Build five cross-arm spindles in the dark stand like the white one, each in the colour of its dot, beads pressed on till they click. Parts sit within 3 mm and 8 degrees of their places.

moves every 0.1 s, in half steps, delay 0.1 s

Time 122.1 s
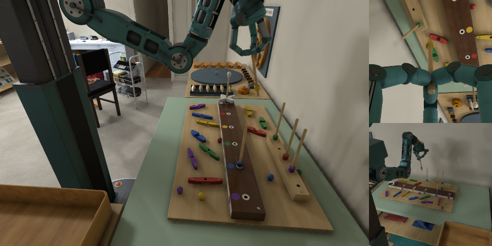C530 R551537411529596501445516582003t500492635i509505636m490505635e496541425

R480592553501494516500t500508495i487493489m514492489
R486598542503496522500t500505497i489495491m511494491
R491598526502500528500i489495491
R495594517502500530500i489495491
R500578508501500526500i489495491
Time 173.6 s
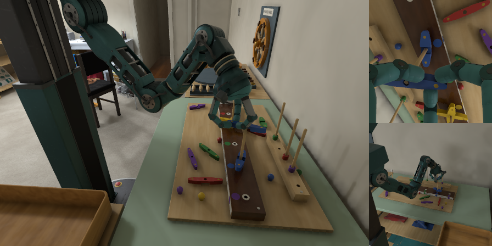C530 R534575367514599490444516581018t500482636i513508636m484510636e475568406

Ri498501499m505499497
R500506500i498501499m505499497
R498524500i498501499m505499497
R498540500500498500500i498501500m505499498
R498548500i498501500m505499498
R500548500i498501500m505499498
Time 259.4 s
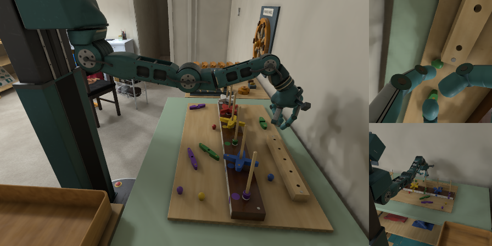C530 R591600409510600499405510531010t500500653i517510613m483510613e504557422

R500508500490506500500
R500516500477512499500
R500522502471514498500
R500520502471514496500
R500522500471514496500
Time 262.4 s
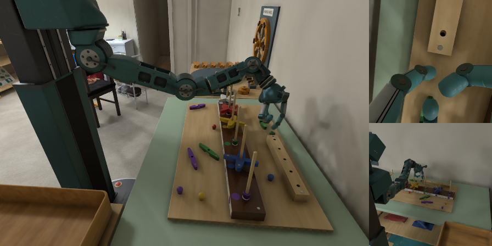C530 R585602415510594468411523539010t500500653i517510613m483510613e500570437

hold
hold
R500498500
R500486500e500488500
R500472500e500474500
R500458500e500462500
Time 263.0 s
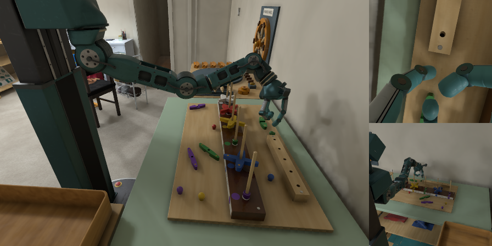C530 R585599415510594467411523539010t500500653i517510613m483510613e500568437

R498454500e500458500
R500452500e500456500
R500460500e500460500
R500462500e500462500
R500464500e498464500
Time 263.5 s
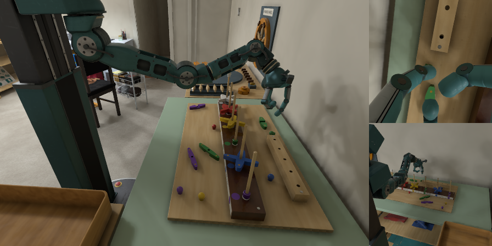C530 R585588415510594468411523539010t500500653i517510613m483510613e501558437

R500460500e500462500
R500464500e500462500
R500460500e500460500
R500462500e500462500
R500462500e500464500
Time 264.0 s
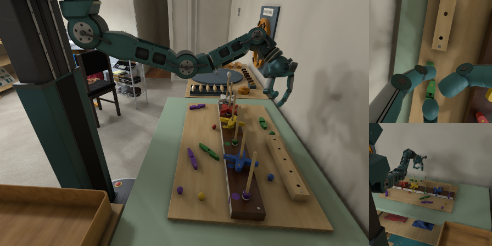C530 R585578415510594468411523539010t500500653i517510613m483510613e501548437

R500468500e498466500
R500468500e498464500
R500474498e498468498
Re496482501
hold
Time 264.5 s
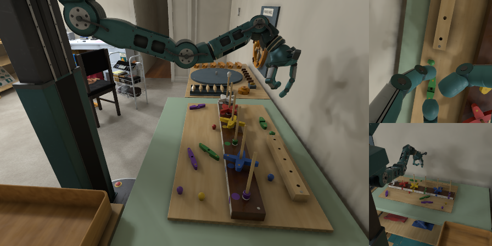C530 R585569415510594468411523539010t500500653i517510613m483510613e501539437

hold
hold
hold
hold
Rt500490504i503501510m497502510
Rt500468508i516509530m484509530
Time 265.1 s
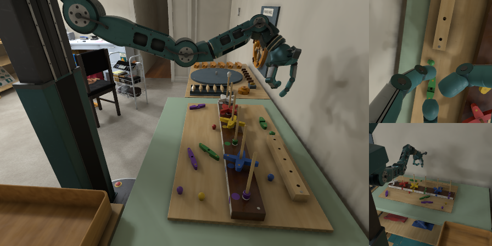C530 R585569415510594467411523539010t500500653i517510613m483510613e500538437

Rt500437505i539523539m461523539
Rt500431497i547527529m453527529
Ri541524511m459524511
Rt500476494
Rt500489496i510506499m490506499
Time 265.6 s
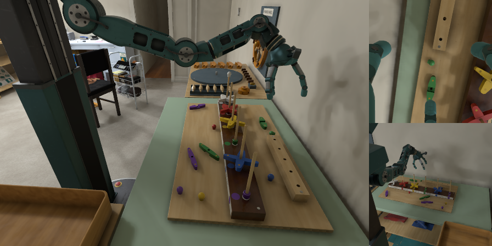C530 R585569415510594467411523539129t500427656i563536654m437536654e500538437

hold
R500498500t500501499i498499500m502499500
R500492500t500510500i492495500m508495500
R500486500t500514500i490494500m510494500
R498484502i490494500m509495500
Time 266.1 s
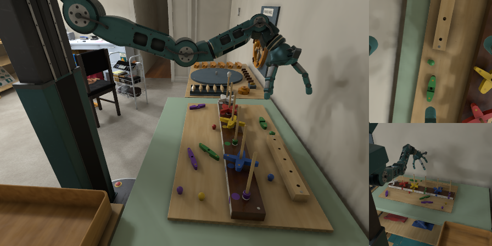C530 R585569415510594467411523539143t500421653i569540653m431540653e500538437

R496486503t500506500i490494500m509495500
R491496506502498500500t500504500i490494500m509495500
R486510509t500504500i490494500m509495500
R482520512502496502500t500505500i490494500m509495500
R480522512502496502500t500507500i490494500m509495500
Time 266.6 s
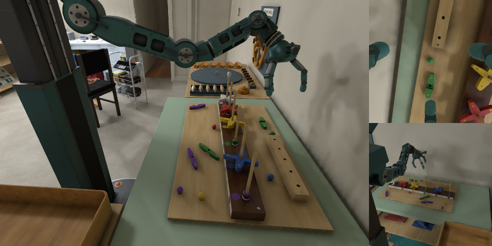C530 R583567416510594468411523539111t500434653i554531653m445532653e500540437

R480524514504494501500t500508500i490494500m510494500
R479526515504494501500t500508500i490494499m510494500
R479524515504494501500t500508500i490494494m510494498
R480526514504494501500t500508499i490494489m510494492
R481528516506494501500t500508499i489494485m510494488
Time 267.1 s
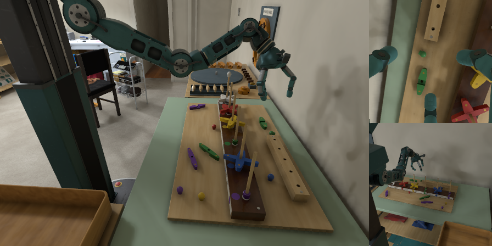C530 R578573420511595472409521535081t500445653i539522651m459524653e495549437

R483528516506494501500t500510497i490494489m511494486
R483528516506492501500t500512492i496498494m509495490
R485528515506492501500t500511490i497498498m503498495
R487530517507492503500t500512487m503498498
R491530516507492503500t500510493
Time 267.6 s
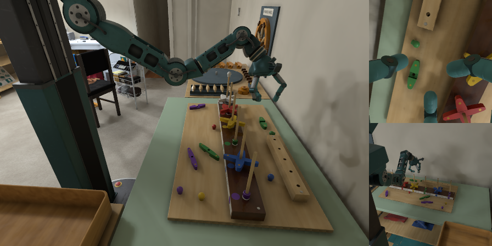C530 R573581424512597478406519530050t500461645i526515637m474515637e490556437

R493532516507490503500t500503502i496498498m505497498
R497532515508490500500t500496503i499500500m501500500
R499532516508492500500t500500497
R503532516508492500500t500503494
R505532515508490500500t500501497
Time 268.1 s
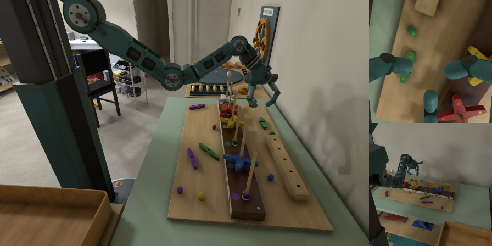C530 R572589428512598485404516523042t500467641i524514636m476514636e487561437

R509532514506490501500t500501499i497498499m503498499
R511530514506492501500t500502499i501500500m499500500
R515528513506492501500t500503499
R517528511506494501500
R517528511506494501500
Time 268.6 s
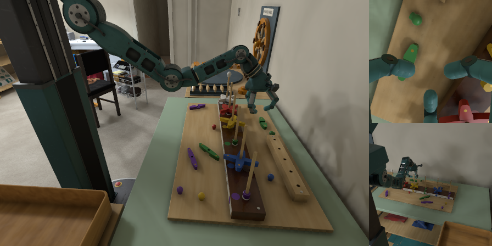C530 R575597433512599492402513516040t500471636i524514636m476514636e487561436

R517526513506494499500
R519524512506494499500
R519522510504494499500
R518522509504496499500
R516518507502496500500
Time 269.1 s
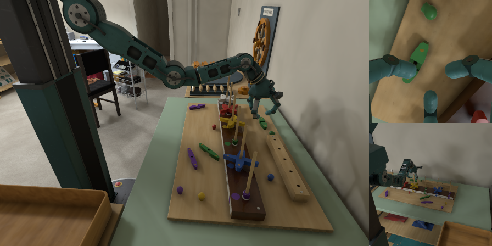C530 R579604436512599497401512512041t500472636i525514636m475514636e489558436

R514516507502496500500
R511514506502496500500
R509512506
R509512504502498500500
R509508504
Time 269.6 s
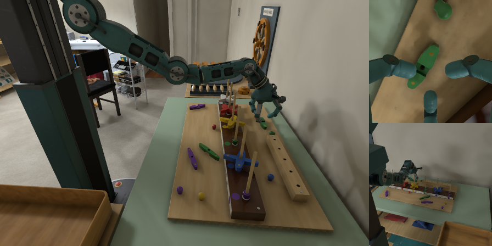C530 R583608437512599499401512509041t500472636i525514636m475514636e492554436

R507506503
hold
hold
hold
R498514500
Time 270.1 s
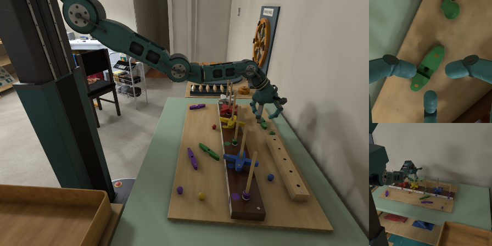C530 R584610438512599500401512509041t500472636i525514636m475514636e494552436

R498530498
R500534498
R502524500
R500514500502500500500
R498510500
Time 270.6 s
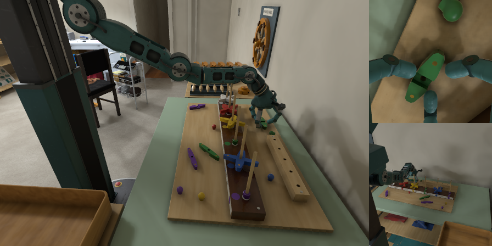C530 R584616438512599500401512509041t500472636i525514636m475514636e494551436

hold
R500502500
hold
Rt500505500i496498500m504498500
hold
Ri496498500
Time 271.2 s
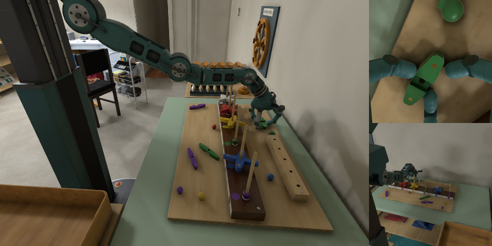C530 R584617438512599501401512509039t500473636i525514636m476514636e494551436

Rt500498500i499500500m501500500
Rt500500499i497499498m502499498
Rm503498498
R500498500t500503499i497498499
R500494500
